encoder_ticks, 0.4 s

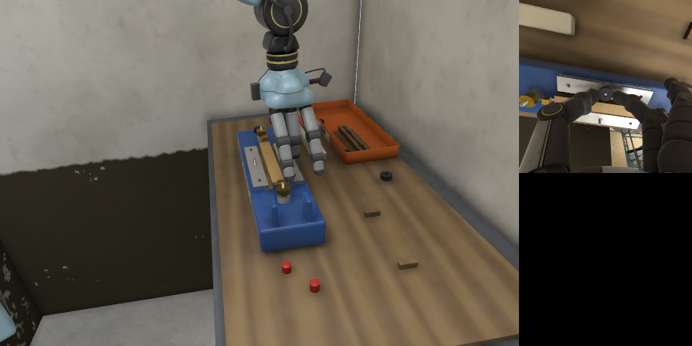R joints -30 43 -42 105 38 47 88, 704 -9 104, 0 0 -100, -48 -88 0, 21, tips 0 -22 175, 30 102 172, 0 22 177, -30 102 173. Torso joints 498. Camera 197 -488 455, 57 65 -50, 72 -69 -7
1705,2537,1571,3241,2478,2588,3044,21,0,-22,175,30,102,172,0,22,177,-30,102,173,498

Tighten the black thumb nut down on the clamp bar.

1699,2529,1562,3239,2469,2598,3055,25,0,-24,175,30,102,172,0,24,177,-30,102,173,498
